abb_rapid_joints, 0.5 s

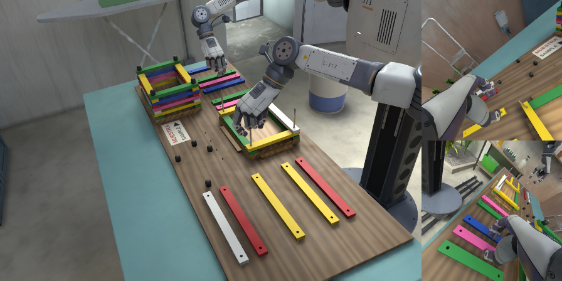R joints 61 84 -76 84 127 -75 -95, 425 -479 65, 0 0 -100, 10 100 0, 29, tips 15 25 124, 23 69 125, 6 69 125, -10 41 66, -21 39 60. L joints 89 27 -89 101 55 -77 72, 593 36 169, -1 -1 -100, -100 9 1, 36, tips 15 -22 124, 24 -72 125, 6 -72 125, -10 -40 66, -21 -39 59. Torso joints 665. Base. Camera 999 694 756, -31 -72 -63, -88 46 -10
T_ROB_R: MoveAbsJ [61.4,83.9,-76.2,83.6,127.0,-75.0,-95.3], vmax, fine, tool0;
T_ROB_R: g_MoveTo 29.4;
T_ROB_R: Set_thumb [15.1,24.7,124.5];
T_ROB_R: Set_index [23.4,69.3,125.0];
T_ROB_R: Set_middle [5.9,68.9,125.2];
T_ROB_R: Set_ring [-9.9,40.5,66.3];
T_ROB_R: Set_little [-21.5,39.2,59.7];
T_ROB_L: MoveAbsJ [89.2,27.4,-89.1,100.6,55.2,-76.8,72.0], vmax, fine, tool0;
T_ROB_L: g_MoveTo 35.6;
T_ROB_L: Set_thumb [15.1,-21.6,123.9];
T_ROB_L: Set_index [23.6,-72.3,125.2];
T_ROB_L: Set_middle [6.3,-72.0,124.6];
T_ROB_L: Set_ring [-9.7,-40.4,66.2];
T_ROB_L: Set_little [-21.0,-39.5,59.4];
Set_torso [665.3];
Set_base [0.0,0.0,0.0];

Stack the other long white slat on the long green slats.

T_ROB_R: MoveAbsJ [62.0,83.9,-77.1,83.5,127.1,-74.9,-95.5], vmax, fine, tool0;
T_ROB_R: g_MoveTo 29.6;
T_ROB_R: Set_thumb [15.3,24.5,124.5];
T_ROB_R: Set_middle [5.9,69.1,125.3];
T_ROB_R: Set_ring [-9.9,40.6,66.5];
T_ROB_R: Set_little [-21.3,39.2,59.8];
T_ROB_L: MoveAbsJ [85.9,29.3,-90.3,81.5,57.5,-63.0,54.9], vmax, fine, tool0;
T_ROB_L: g_MoveTo 36.1;
T_ROB_L: Set_thumb [15.2,-21.4,123.9];
T_ROB_L: Set_index [23.6,-73.1,125.2];
T_ROB_L: Set_middle [6.4,-71.8,124.6];
T_ROB_L: Set_ring [-9.7,-40.4,66.3];
T_ROB_L: Set_little [-21.7,-39.5,59.6];
Set_base [0.0,0.2,0.0];
